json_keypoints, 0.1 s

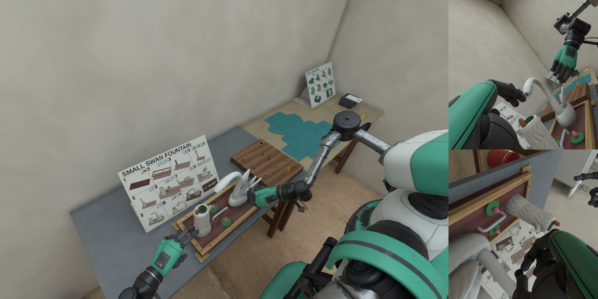R 458 72 153, 88 -22 -42, 9 95 -30, 0, tips 17 34 106, 19 55 108, 7 43 68, -10 41 61, -22 40 55. L 453 398 161, 19 -74 -64, -17 62 -77, 83, tips 15 2 125, 24 -96 126, 7 -96 125, -10 -41 66, -22 -39 59. Base. Camera 158 558 889, 51 -53 -67, -69 -72 4
{"right": {"points": [352.3, 97.9, 203.0, 457.3, 62.5, 155.9, 459.1, 81.5, 149.8], "thumb": [17.0, 34.3, 106.4], "index": [18.7, 55.3, 108.3], "middle": [6.6, 43.4, 68.4], "ring": [-9.7, 41.0, 60.6], "little": [-21.6, 40.3, 54.7]}, "left": {"points": [429.6, 487.2, 238.0, 443.9, 430.0, 121.5, 461.7, 366.4, 200.3], "thumb": [14.8, 2.2, 124.5], "index": [23.7, -95.5, 125.8], "middle": [6.6, -95.6, 125.4], "ring": [-9.7, -40.7, 66.1], "little": [-21.6, -38.8, 59.0]}, "base": [0.0, 0.0, 0.000]}

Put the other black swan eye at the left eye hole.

{"right": {"points": [350.3, 126.5, 201.9, 462.7, 96.5, 170.5, 463.8, 115.5, 163.0], "thumb": [17.2, 36.9, 105.2], "index": [19.4, 52.5, 106.7], "middle": [6.6, 43.4, 68.7], "ring": [-9.7, 41.2, 60.9], "little": [-21.3, 40.3, 54.5]}, "left": {"points": [429.3, 487.3, 237.3, 443.8, 429.8, 121.0, 461.6, 366.4, 200.0], "thumb": [14.8, 2.1, 124.5], "index": [23.6, -95.4, 125.9], "middle": [6.5, -96.0, 125.3], "ring": [-9.7, -40.7, 65.7], "little": [-21.4, -38.8, 59.0]}}
